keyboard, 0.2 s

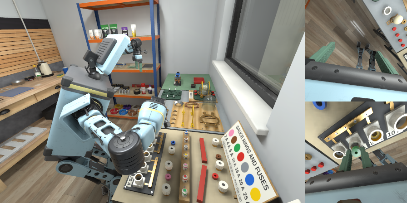R -35 531 609, -19 98 11, -51 0 -86, 24. L -137 304 1190, 0 100 0, 37 0 -93, 110. Base. Camera 1461, -3 47 88, 100 6 0

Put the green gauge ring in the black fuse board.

R> f2 x24
